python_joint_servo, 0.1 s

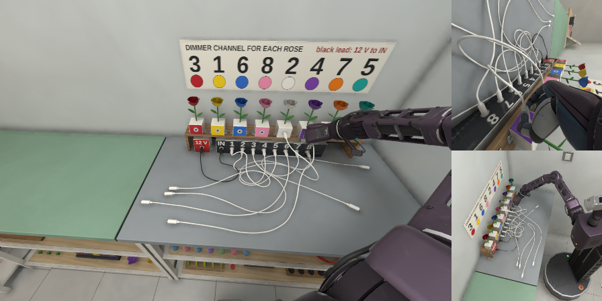R joints -20 109 -17 83 -3 24 31, 474 -530 122, 59 -44 -68, 42 88 -20, 3, tips 14 27 90, 15 48 93, 6 38 53, -8 36 47, -18 35 43. Torso joints 637. Base. Camera 127 -36 543, 67 -29 -68, -39 -92 0
arm.servo_j([-0.345, 1.903, -0.303, 1.448, -0.048, 0.425, 0.537])
arm.gripper.move(0.003)
arm.move_thumb(0.014, 0.027, 0.090)
arm.move_index(0.015, 0.048, 0.093)
arm.move_middle(0.006, 0.038, 0.053)
arm.move_ring(-0.008, 0.036, 0.047)
arm.move_little(-0.018, 0.035, 0.043)
torso.move(0.637)
base.move(0.000, 0.000, 0.000)

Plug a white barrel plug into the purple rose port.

arm.servo_j([-0.344, 1.903, -0.304, 1.449, -0.048, 0.424, 0.537])
arm.gripper.move(0.000)
arm.move_thumb(0.014, 0.033, 0.088)
arm.move_index(0.016, 0.042, 0.089)
arm.move_middle(0.006, 0.038, 0.054)
arm.move_ring(-0.009, 0.036, 0.048)
arm.move_little(-0.018, 0.035, 0.044)
